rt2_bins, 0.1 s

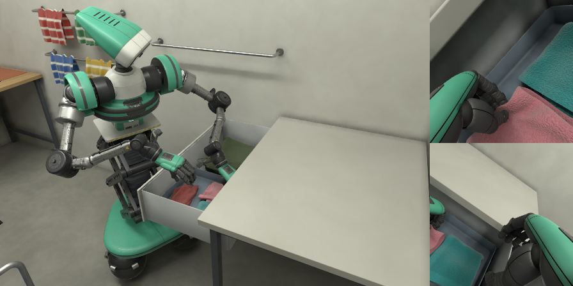R 538 8 237, 15 26 -95, 80 54 27, 60, tips 15 10 125, 21 84 126, 4 84 125, -12 85 121, -28 86 109. L 534 230 45, 8 2 -100, -98 -16 -9, 2, tips 13 -41 123, 21 -58 126, 3 -59 126, -12 -51 122, -28 -52 109. Base. Camera 1454 -457 976, -72 48 -50, 57 82 -4

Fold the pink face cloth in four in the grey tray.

0 128 128 128 128 128 128 96 128 128 128 128 128 128 128 128 128 128 128 128 128 128 128 128 128 127 128 128 128 255 128 128 128 128 128 128 128 128 128 128 128 128 128 128 128 128 128 128
